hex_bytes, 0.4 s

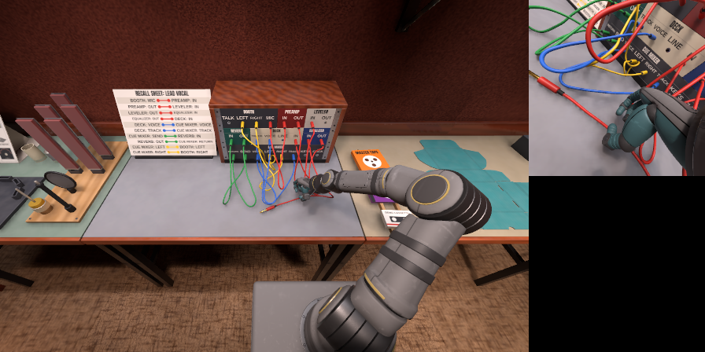R 136 680 493, -18 98 -8, -36 1 93, 10, tips 14 23 90, 15 55 91, 5 37 61. Base. Head 0 49. Camera 710, 0 75 66, 100 0 0

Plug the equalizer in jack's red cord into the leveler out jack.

80381A92D7E37D881EDBB7FA7EA80B7FA81480A80080080F800800800800800
